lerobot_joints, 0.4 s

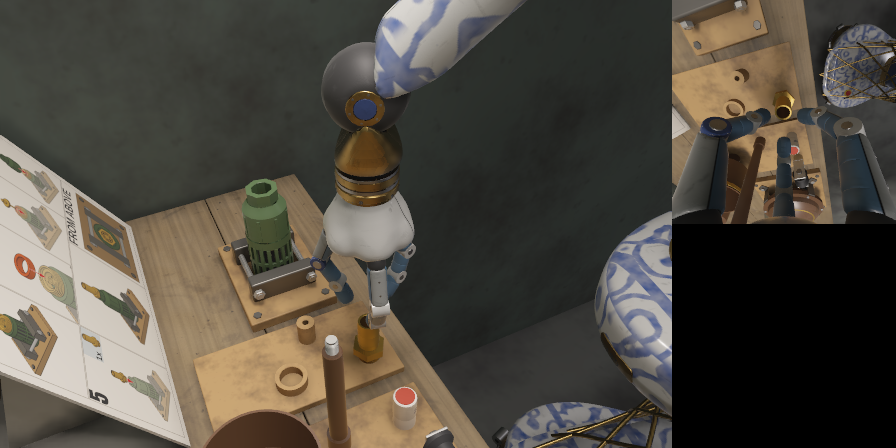R joints -7 26 -17 110 10 46 -163, 488 -53 111, 0 -1 -100, -84 53 0, 36, tips 0 -26 147, 23 13 147, -23 13 147. Torso joints 475. Base. Camera 593 383 580, -13 -77 -63, -98 20 -5
{"j1.pos": -7.0, "j2.pos": 26.1, "j3.pos": -17.0, "j4.pos": 109.7, "j5.pos": 9.8, "j6.pos": 45.6, "j7.pos": -162.9, "grip.pos": 25, "thumb_x.pos": 0.0, "thumb_y.pos": -26.2, "thumb_z.pos": 146.8, "index_x.pos": 22.7, "index_y.pos": 12.7, "index_z.pos": 146.7, "middle_x.pos": -22.6, "middle_y.pos": 12.9, "middle_z.pos": 146.8, "t1.pos": 475.1, "forward.pos": 0.0, "left.pos": 0.0, "turn_left.pos": 0.0}

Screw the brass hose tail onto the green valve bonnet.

{"j1.pos": -2.8, "j2.pos": 29.6, "j3.pos": -11.8, "j4.pos": 110.8, "j5.pos": 8.3, "j6.pos": 40.4, "j7.pos": -161.4, "grip.pos": 25, "thumb_x.pos": 0.0, "thumb_y.pos": -26.2, "thumb_z.pos": 146.9, "index_x.pos": 22.9, "index_y.pos": 12.7, "index_z.pos": 146.1, "middle_x.pos": -22.8, "middle_y.pos": 12.8, "middle_z.pos": 146.1, "t1.pos": 475.2, "forward.pos": 0.1, "left.pos": 0.0, "turn_left.pos": 0.0}
